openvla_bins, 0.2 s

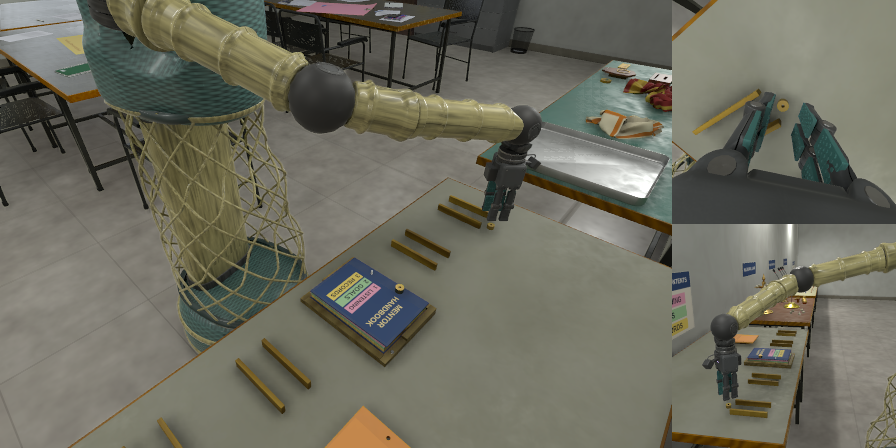R 415 -38 1018, 1 80 61, -2 61 -79, 34. Base. Camera 653, 0 -79 -61

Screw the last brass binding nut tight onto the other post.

128 131 131 129 128 128 78 128 128 128
